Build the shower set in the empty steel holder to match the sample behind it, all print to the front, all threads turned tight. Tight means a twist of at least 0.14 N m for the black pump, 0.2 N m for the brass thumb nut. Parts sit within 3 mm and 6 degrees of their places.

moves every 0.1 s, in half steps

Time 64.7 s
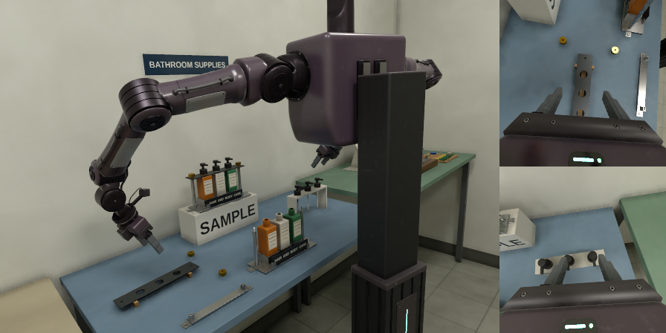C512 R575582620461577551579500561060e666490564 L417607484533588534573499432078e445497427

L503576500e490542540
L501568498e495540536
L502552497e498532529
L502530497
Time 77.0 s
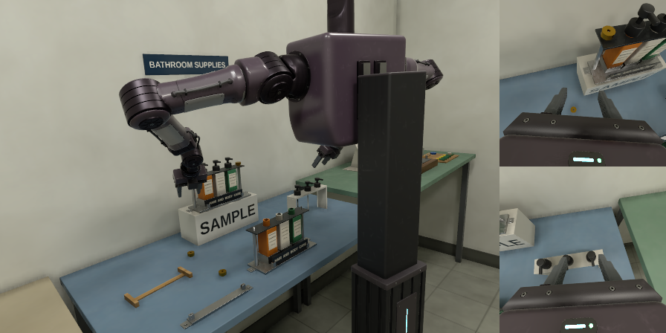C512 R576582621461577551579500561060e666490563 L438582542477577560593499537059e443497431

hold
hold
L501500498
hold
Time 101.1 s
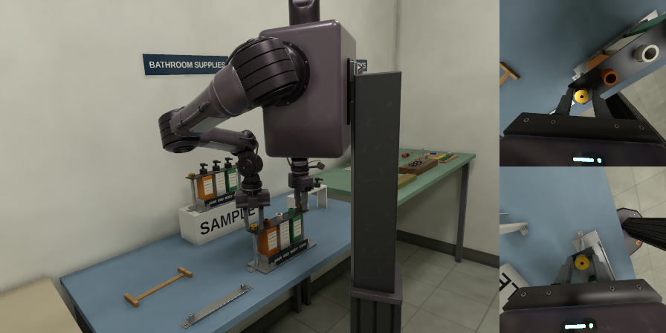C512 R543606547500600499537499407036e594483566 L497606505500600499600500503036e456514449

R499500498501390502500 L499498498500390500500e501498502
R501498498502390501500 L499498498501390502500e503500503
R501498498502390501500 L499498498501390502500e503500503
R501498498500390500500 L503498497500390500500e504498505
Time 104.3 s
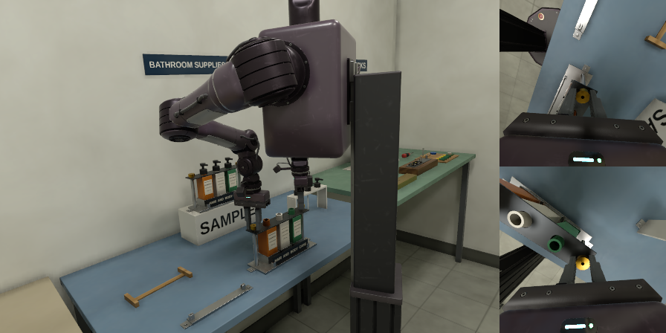C512 R543606547499600499521501598024e592481567 L496606505500600499415500553024e456508451

R501498496499610498500e504506499 L504500499500610500500e504476513
R501498496499610498500 L504500499499610498500e502486506
R501498496499610498500 L505500496499610498500e503498503
R500498494499610498500 L505500496499610498500e502502501
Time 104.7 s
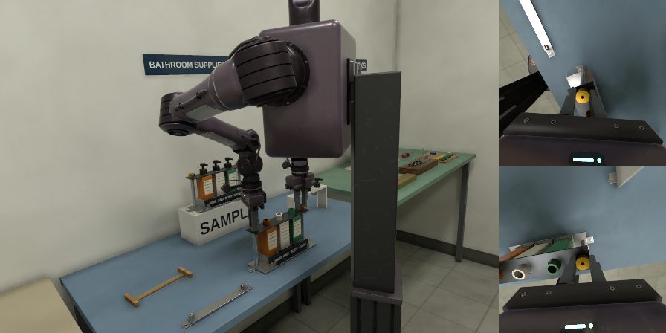C512 R543606547500600500587500550024e593482566 L496606505499600499482501598024e456504453

R500498494499610498500 L505500496499612498500e502502501
R500498494498610501500 L505500496499610498500e502502501
R500498494498610501500 L505500496499610498500e505506503
R500498494499610498500 L505500496499610498500e502502501
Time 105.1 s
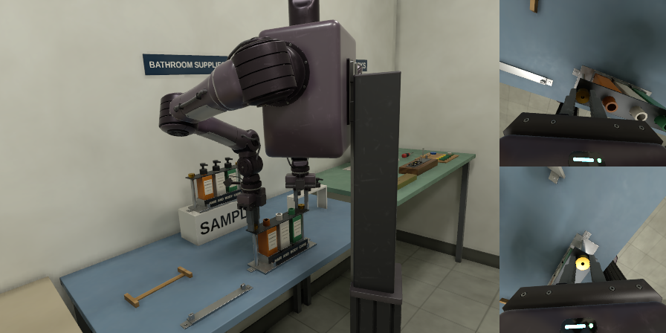C512 R543606547500600500595500469024e593482566 L496606505499600499561501579024e456505453

R500498494499610498500 L505500496499610498500e503500503
R498498494498608499500 L505500496499610498500e502502501
R498498494498608501500 L505500496499610498500e502500501
R498500494498610501500 L505500494499612498500e503498503
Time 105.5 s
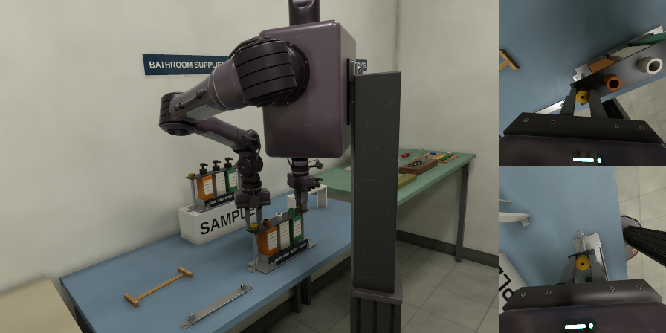C512 R543606547500600500541500409024e594483566 L496606505499600500600501508024e456504453

R498498494498610499500 L505500494499612498500e502506499
R498498494498610499500 L503500495499610498500e502510499
R499498496498610501500 L503500495499610498500e503502503
R499498496500610500500 L503500495498610499500e506500505
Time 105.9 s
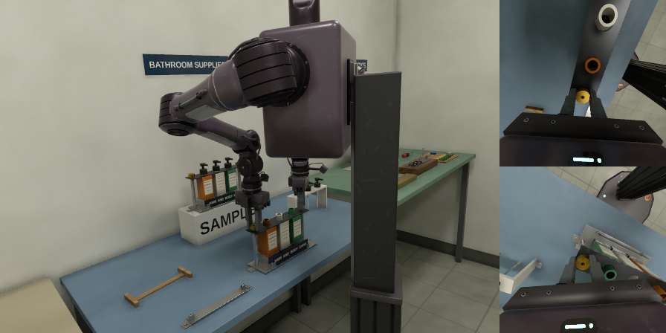C512 R543606547500600499470499405024e595483565 L496606505499600500579500439024e456505453

R499500496500610500500 L503500495498610499500e505504503
R499500496498612501500 L503500495499610498500e503498503
R499498496498612501500 L503500495499610498500
R499498496500602500500 L503500495498604499500
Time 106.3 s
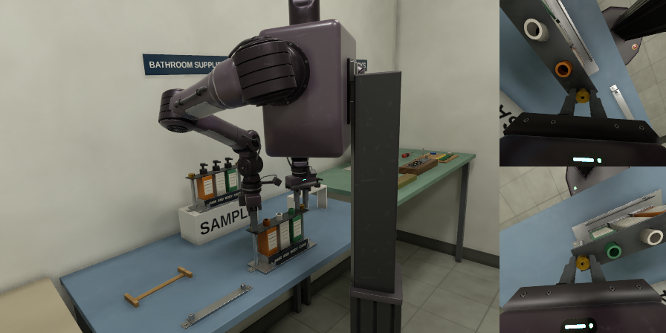C512 R543606547500600500409500459024e595484565 L496606505500600500508500400024e456502454

R499498498500564500500 L503500497498566501500
R499498498498522501500
hold
hold
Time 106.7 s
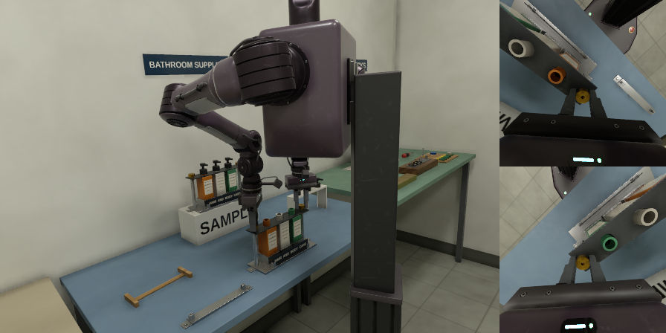C512 R543606547500600499401500486024e595484565 L496606505500600500479499402024e457499455

R499498498500500500512 L503500497499500498512
hold
hold
L503500497500498500500
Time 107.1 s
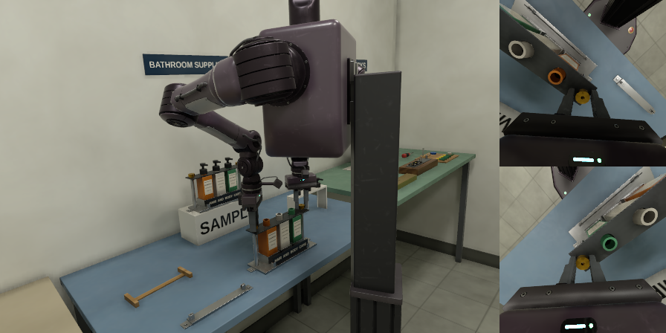C512 R543606547500600499401500486024e595484565 L497606505500600499478499402031e457499455

hold
hold
R501500498500492500500 L499498498500492500500
R501500498500452500500e500504500 L499498498500452500500
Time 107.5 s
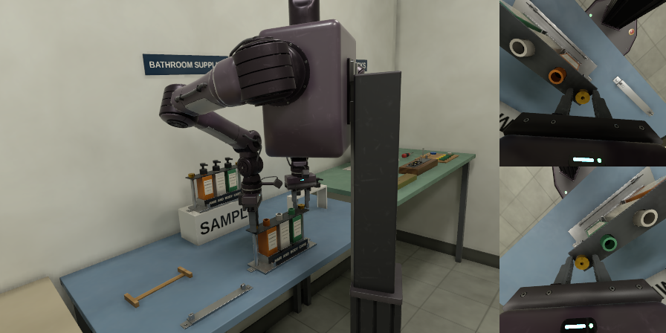C512 R543606547500600499401500484036e595484565 L497606505500600499481499402036e457500455

R501498498500412500500 L499498498500412500500
R501498496501394502500 L499498496501394502500
R501498496501390502500 L499498496501390502500
R503500497501390502500 L501500498500390500500
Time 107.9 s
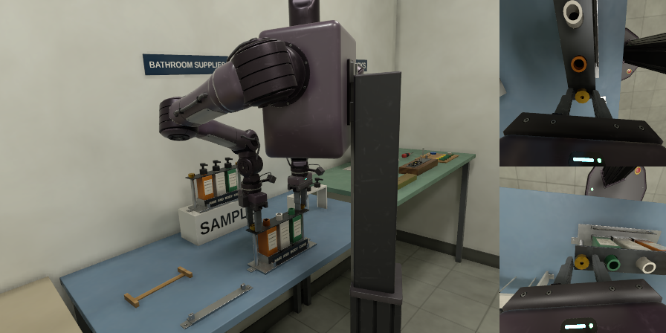C512 R543606547499600499446499416036e594483565 L496606505500600499561499421036e456507452

R503500497501390502500e499500502 L501500498500390500500
R501498498502390501500 L501498498501390502500
R500498500502390501500 L501498496499390502500e505520494
R501498498500390500500 L501500496500390500500e504510499
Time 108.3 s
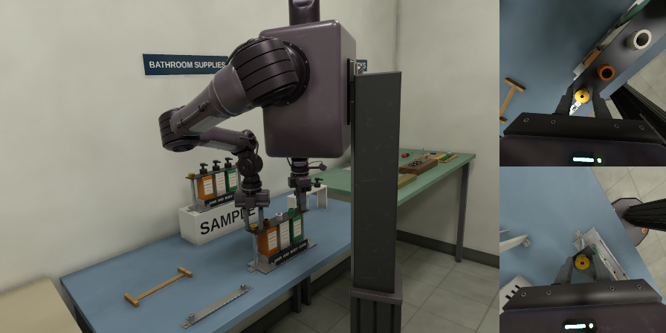C512 R543606547500600499527499404036e594483566 L496606505500600499600500492036e456514449

R501498498500390500500 L501498498500390500500e502502501
R501500498501390502500 L501498498501390502500e503498503
R501500498501390502500 L502498499501390502500e503502503
R501498498501390502500 L502498499500390500500e501496504
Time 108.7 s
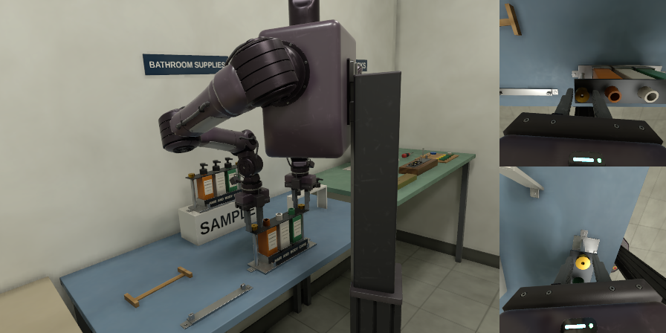C512 R543606547500600499584500446036e593482566 L497606505500600499579500561036e456514449

R501498496501390502500 L499500498500390500500e503500503
R501498496502390501500 L501500496501390502500e502502501
R499498498502390501500 L501500496500390500500e503500503
R501498498501390502500 L499498498500390500500e502502501
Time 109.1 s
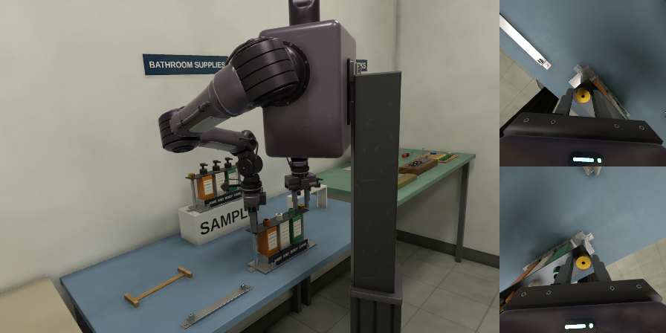C512 R543606547500600499597500526036e593482567 L497606505500600499508501600036e456514449

R501500498500390500500 L501498498500390500500e503500503
R501498498500390500500 L501498498501390502500e503500503
R501498498501390502500 L501498498501390502500e504500505
R501498498501390502500 L501498498500390500500e503500503
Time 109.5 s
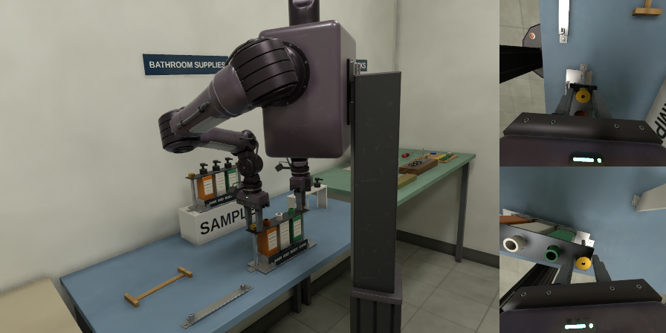C512 R543606547500600499546501589036e592482567 L496606505500600500432500573036e456515449

R501498498501390502500 L501498498500390500500e502502501
R501500498501390502500 L501500496500390500500e503498503
R501500498501390502500 L501500496500390500500e503500503
R499498498501390502500 L501498498500390500500e503500503
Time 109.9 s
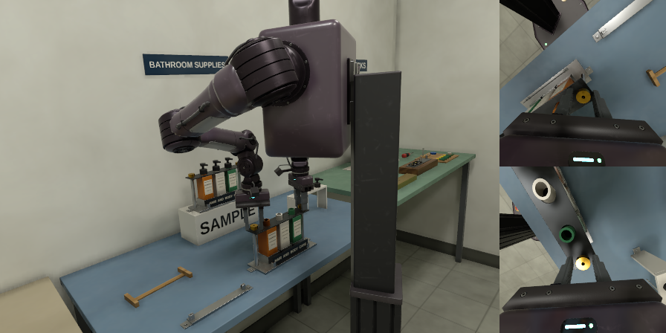C512 R543606547500600499455501589036e591481567 L497606505500600499401500488036e456514449

R501498498501398502500 L501498498500398500500
R501498498500436500500 L501498498500436500500
R501498498500478500500 L501500496500478500500
hold
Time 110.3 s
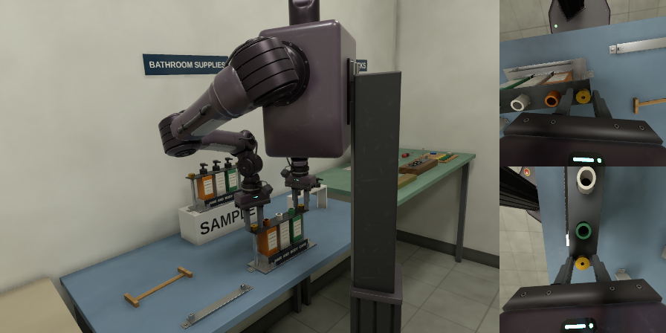C512 R543606547500600499424501565036e591481567 L497606505500600499413500451036e457517448

R501498498502500499483 L501498498500500500483
L501498498
R501500498500500500500
R501500498
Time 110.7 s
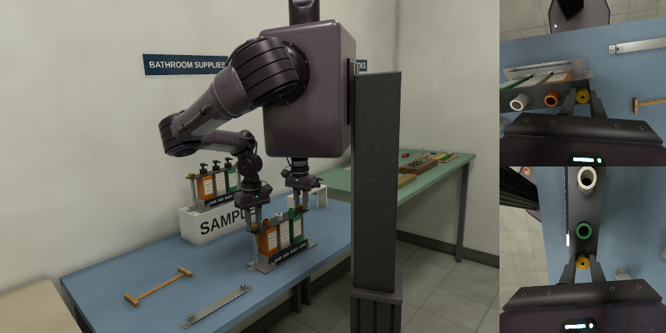C512 R543606547500600499424500565025e591481567 L496606505500600499413500451025e457517448

hold
hold
R501500498500508500493 L503500497500508500493
R501500498500546500500 L503500497500548500500e499482511
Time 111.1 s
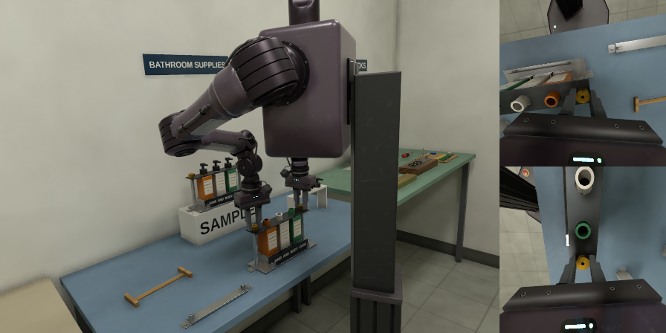C512 R543606547500600499426500567024e591481567 L496606505500600499412499453024e457516448

R501500498500588500500 L503500497500588500500
R501500498500606500500 L503500497500606500500
R501500498499610498500 L503500497499610498500e501464518
R501500498499610498500e504508499 L503500497499610498500
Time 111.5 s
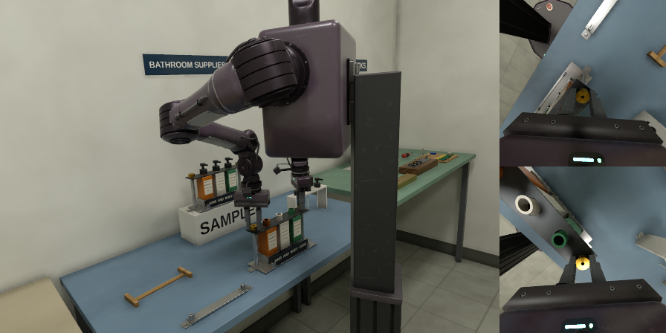C512 R543606547500600499490500599024e591481567 L496606505500600499403500524024e456509451

R501500496499610498500 L503500497499610498504
R501500496499610498500 L503500497499610498500e502484508
R501500496498610501500 L503500497499610498500e503498503
R501500496498610501500 L503500497499610498500e503500503
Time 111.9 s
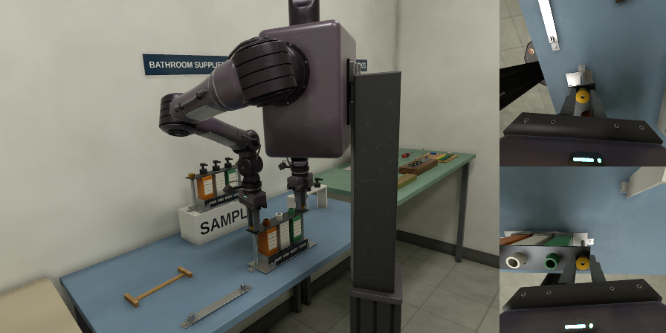C512 R543606547500600500567501574024e592482567 L496606505499600499453500588024e456505453

R500500494498610499500 L505500496499610498500e502502501
R500500494498610499500 L505500496499610498500e501508498
R500500494498610499500 L505500496499610498500e502502501
R500500494500610500500 L505500496499612498500e504498505
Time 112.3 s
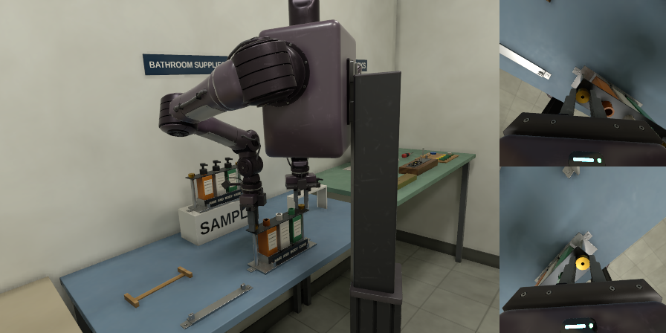C512 R543606547500600499599500490024e593482566 L496606505499600500544501590024e456505453

R500500494500610500500 L505500496499612498500e502504501
R500500494498610499500 L505500496499610498500e506502505
R498500494498610499500 L505500496499610498500e506500505
R498500494499610498500 L505500496498610499500e504506501
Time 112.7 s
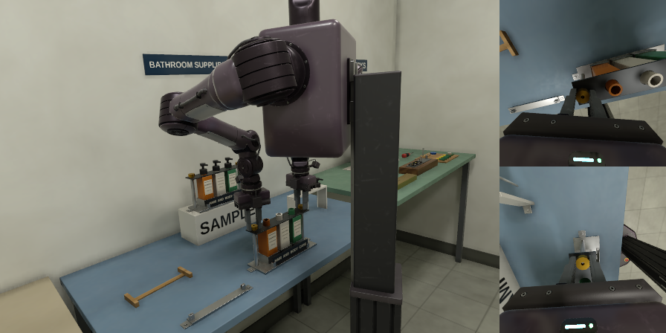C512 R543606547500600499567500426024e594482566 L496606505499600500593501538024e456504453

R498500494499610498500 L505500496498610499500e504510501
R498500494498610501500 L503500497499610498500e503500503
R498500494498610501500 L503500495499610498500e503500503
R497500497498610501500 L503500495499610498500e502506501
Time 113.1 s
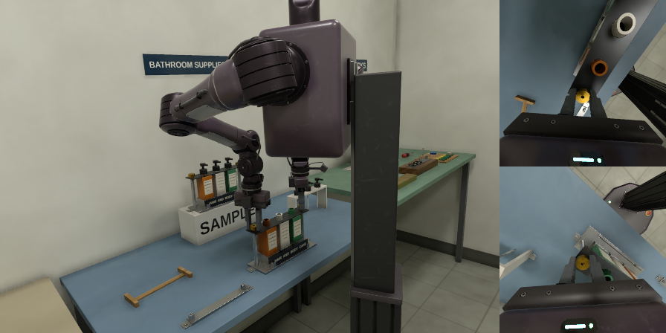C512 R543606547500600500480500402024e594483566 L496606505499600500585500448024e456505453

R497500497498610501500 L503500495499610498500e503500503
R497500497498610501500 L503500495499610498500e503500503
R497500497498610501500 L503500497499610498500e502506501
R499500496498610501504 L503500497498610499500e506502505
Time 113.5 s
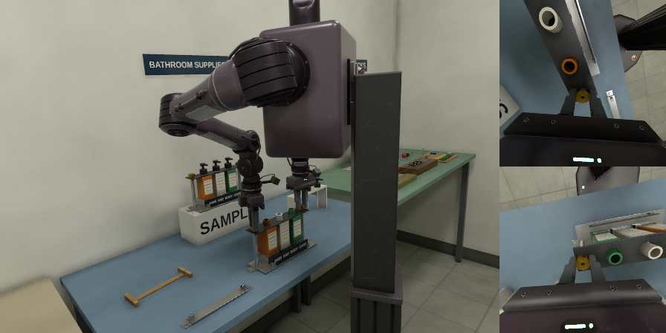C512 R543606547500600500414500449024e595484565 L496606505500600500519500402024e456505453

R499500498498602501500 L503500497498602499500
R499500498498564501500 L503500497499564498500
R499500498500524500500 L503500497499524498500
hold
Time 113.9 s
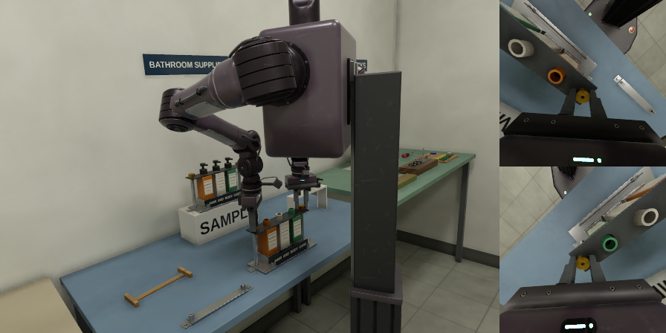C512 R543606547500600499401500486024e595484565 L496606505500600500479500402024e456502454

hold
hold
hold
R499500498500498500512 L503500497500498500512
hold
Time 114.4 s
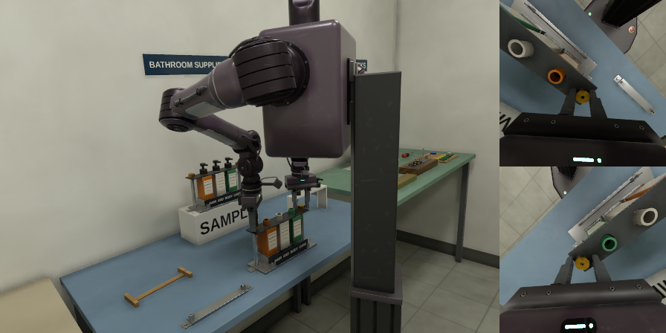C512 R543606547500600499401499486036e595484565 L496606505500600500479500402024e456502454

R501498498
hold
hold
L499498496
